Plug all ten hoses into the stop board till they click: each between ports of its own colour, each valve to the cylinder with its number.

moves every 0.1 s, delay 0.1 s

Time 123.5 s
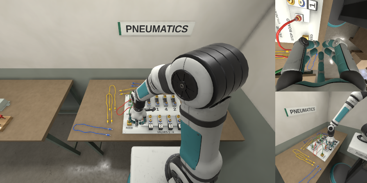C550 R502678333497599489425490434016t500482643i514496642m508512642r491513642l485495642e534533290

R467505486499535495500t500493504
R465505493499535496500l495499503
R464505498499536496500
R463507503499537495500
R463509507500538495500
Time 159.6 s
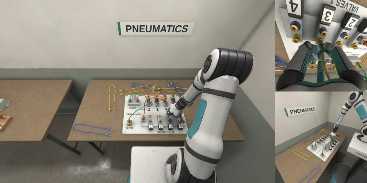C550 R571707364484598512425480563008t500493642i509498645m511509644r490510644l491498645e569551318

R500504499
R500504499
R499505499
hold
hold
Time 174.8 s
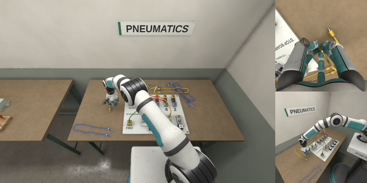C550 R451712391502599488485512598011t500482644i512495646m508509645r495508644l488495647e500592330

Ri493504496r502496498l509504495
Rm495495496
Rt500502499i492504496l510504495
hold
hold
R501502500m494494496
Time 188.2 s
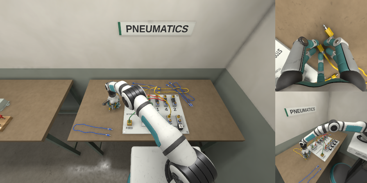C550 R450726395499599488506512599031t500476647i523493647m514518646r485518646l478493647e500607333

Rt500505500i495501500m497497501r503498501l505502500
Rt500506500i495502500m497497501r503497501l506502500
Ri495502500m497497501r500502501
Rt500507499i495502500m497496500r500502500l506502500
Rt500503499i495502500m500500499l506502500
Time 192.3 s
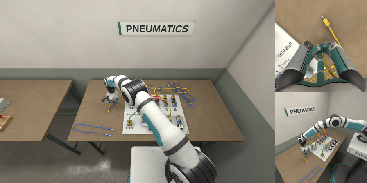C550 R450712395499599488506512599008t500493642i509498645m510510645r490510644l491497645e501596331

R506469512t500510494i480501487m481484483r520493488l526505481
R509458517t500509495i482501489m481485485r518494490l524504483
R512453521501498501500t500508495i482501489m481486485l523503484
R516453524502496501500t500508495i483501490m481487486r515493491l523503485
R524459528502494502500i484501490m481488486r513492491l522503485
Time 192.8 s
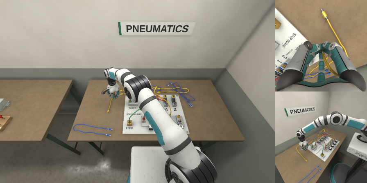C550 R454695403499599488505512599010t500492643i510496646m511510645r493514644l491497646e505589332

R530466531502492502500t500507495r513493492l522502485
R536476533503490503500t500504497i489500494m483492490r509496495l517500489
R540484534504488503500t500503498i491499495m484494491r508497496l516499490
R544489533505487503500
R545492533505487503500i488505492r508496496l516499491
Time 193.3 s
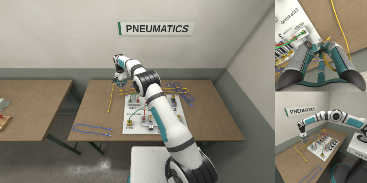C551 R473678423495600494485506599011t500491643i510496646m511510646r492514644l490497646e518587338

R546494530506487503500
R548497526506486503500
R551497520506485503500i488503493l516500491
R554499515506485503500t500505497i486504491m483491489r510495494l518501489
R555501508507486503500t500506497i485504490m482490488r511493493l520502488
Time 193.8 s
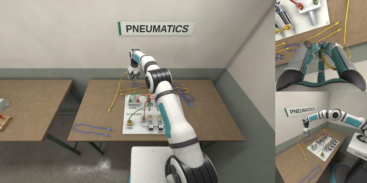C551 R496677437490600501462495592011t500491643i510497646m510511646r491514645l490497646e529586341

R556503502507486502500t500507496i483505488m481488486r512492492l521502486
R556503497507486501500
R556504494506487501500m481489486
R554506489505488501500l521502486
R552507483505488501500
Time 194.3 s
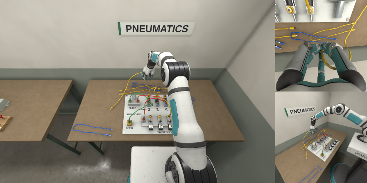C551 R529679439484598510437482576010t500492643i510497645m510511645r491513645l490497646e547574339

R544509472505489501500
R535511462505491500500i483504488l521503486
R524519460504494500500
R516528464502496500500m480490486
R510532476
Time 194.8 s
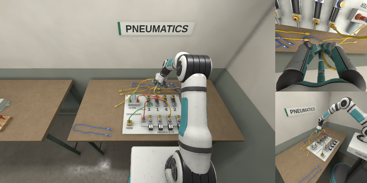C550 R548686424481597516426475563010t500492643i510497645m510511645r491513645l490497646e554564332

R505531488
R502525495m480490487
R501516497i483503489
R501506498
hold
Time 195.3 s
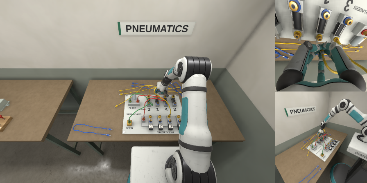C551 R550701417481597516425475562010t500492643i510497645m509511645r491513645l490497646e556568335

hold
Rl520504487
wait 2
R500503499499500499500t500509494i479504485m478486483r514489490l524505483
R500507499498500498500t500515489i471507476m474479474r519481482l532508474
R500508499t500516489i470507475m473478473r520480481l533508473
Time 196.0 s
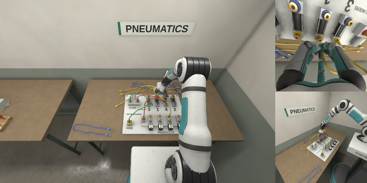C550 R550702417482597515425476562010t500492643i510497645m509511645r491513645l490497646e556569336

R500507499i470507474l533508472
R501507499t500515489r520481481
R501506499m473479473
R501504499
R500503499
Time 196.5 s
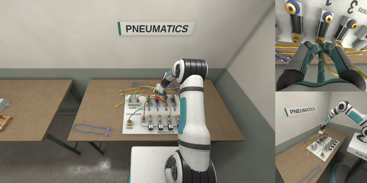C551 R550707417483598514425478562009t500493642i509498645m509511645r491513644l491498646e556572337

R500504499i470506475
R500505499
hold
Ri470505475
hold
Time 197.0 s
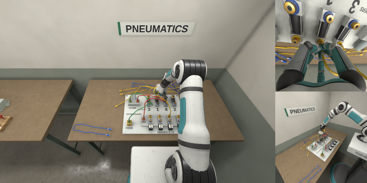C550 R550708417483598514425478562009t500493642i509498644m509511645r491513644l491498645e556573338

hold
R500505499t500523480i461509458m468470456r526471466l542511455
R500509499t500526476i458510451m468467449r528468459l544512448
R500512499t500526475i458510450m467467448r528468458l544512446
R499514499t500526476l544512447
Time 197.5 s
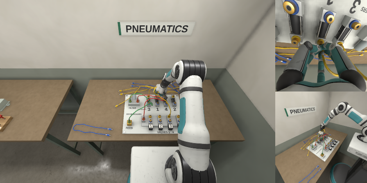C550 R550709418483598514425478562007t500494641i509498644m509511644r491512644l491498645e556574339

R499515500i459512452m473464453r526465456l544513449
R499516500
R499515501
R499516501
hold
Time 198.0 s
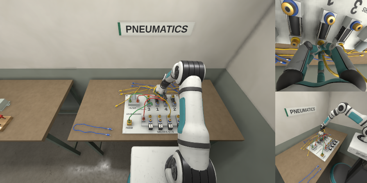C550 R550710419483597515425477562007t500495640i509499644m510510644r491511643l491499644e556575341

R498516501
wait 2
R499509500
R500502500
R500499499
R500498499
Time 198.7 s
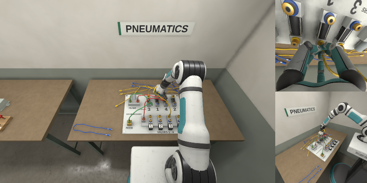C550 R551710417483598514425478562007t500494640i509498644m510510644r491511643l491498645e556574339

R500497499
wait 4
R500498499t500514489i474508479m483478480r516479481l527508478
R500499499t500501500i499500500m500499500r500499500l501500500
Rt500499500i501500500m500501500r500501500l499500500
hold
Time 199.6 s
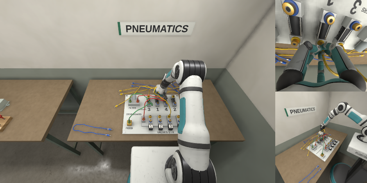C551 R550710417483598514425478562009t500493641i510498645m510510645r490512644l490498645e556574339

Rt500500499m500500499r500500499
Rt500500499i499500499l501500499
Rt500496499i503499499m502503499r498503499l497499499
Rt500491503i508497501m502505501r496507501l490496500
Rt500489504i509496501m502505501r495509502l490496501
Rt500490505i508496502m501504502r497506503
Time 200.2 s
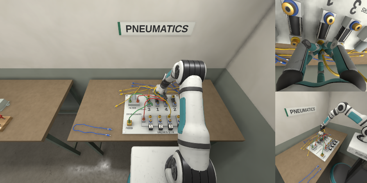C550 R550710417483598514425478562018t500488641i514497644m513514645r487515644l486497645e556574339

Rm501503501r499502502l496498501
R501498499t500495502i504498501m501503501r500501501l497498501
R503491498t500493500i506498500m503505500r498503500l495498500
R505482496t500490500i509497500m505507500r496506500l492497500
R509472492m505507500l492497500
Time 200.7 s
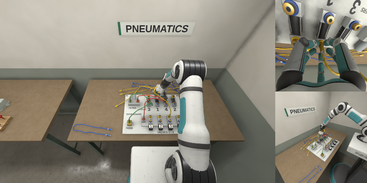C551 R551708417483598514425478562034t500476647i523493646m515519647r484522647l477493647e556573338

R512464489m503505500r498503500
R516462486t500498500
R517464485
R517465486
R515466488
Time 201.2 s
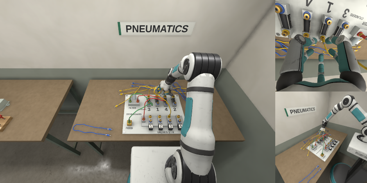C550 R558690411483597514425478562049t500468646i531490646m519526646r481526647l469490647e559559328

R511473490
R507481493
R503491497
R501497499
hold
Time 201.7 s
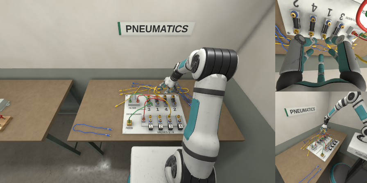C550 R563678407483598514425478562049t500468646i531490646m519526646r481526647l469490647e560551321

hold
hold
R498496509t500501500i499500500m499499500r501499500l502501500
R494493520t500505500i496501500m497496500r503496500l505502500
R489491534t500508500i492502500m495493500r505493500l508503500
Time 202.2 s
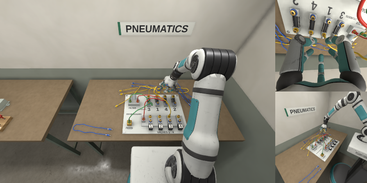C550 R562677410483598514425478562048t500468646i530490646m519526646r481526647l469490647e560552322

R484489545t500510500i490503500m494491500r507491500l510503500
R475488547499504501500t500508500i492503500r505493500
R464489542497509501500t500510496i486505494m491488493r509487493l515505493
R454493530496514501500t500501500i499500500m499499500r501499500l502501500
R446498517496517501500t500501501i499500501m499499501r501499501l502501501
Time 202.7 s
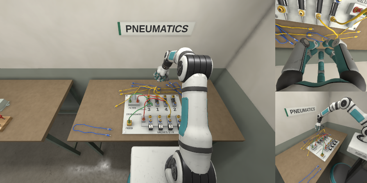C551 R547672433484598512431480570018t500482645i516495644m510514644r490513644l484495644e555564333

R442500507495520501500t500506497i491503495m495493496r506492495l509503495
R441502501495522502500t500523486i470510478m482475478r519475477l530509477
R442503499494524502500t500500501i501500501m501501501r499501501l498499501
R442503499493525501500t500497502i504499503m501502502r498502502l497500502
R442503499493526501500t500493504i510498506m505507505r494508505l490498506
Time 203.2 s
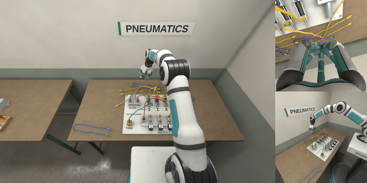C550 R515673436486599507466489593008t500486644i510496642m507509643r494509643l490496642e540572337

R442503498493527501500r496505503
R443505492493528500500i504499503r497504503l495499503
R445507484494528500500t500499501
R451509473494527500500
R458511464494527500500
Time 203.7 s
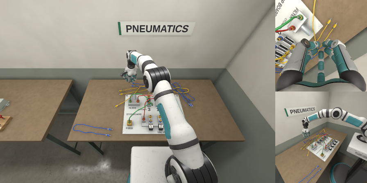C551 R483677431488599501517501598021t500481646i518495647m511515646r489515647l482495647e525584339

R467514456494526499500
R474519451494525499500t500498500i501499500m501502501r499501500l499499500
R479526452495523499500t500495500i505498500m503504501r497504500l495498500
R482533457495521498500t500494500m503505501r497505500
R486539466495518498500t500496500i505499500m503504500
